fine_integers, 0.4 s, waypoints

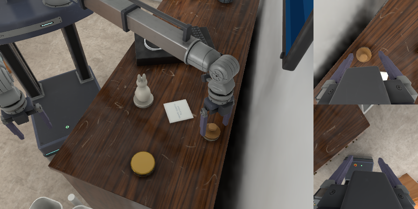R 600 -80 70, 0 0 -100, 0 -100 0, 80. L 860 457 72, 14 0 -99, 0 -100 0, 80. Camera 1147 98 747, -54 27 -80, 45 89 0
59972,-7988,7012,31408,-1,-23,8000,85998,45741,7215,31288,-16,2268,8000

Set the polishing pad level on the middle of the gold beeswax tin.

59961,-7947,7000,31412,-1,-11,8000,84843,46547,7215,31343,-18,2129,8000
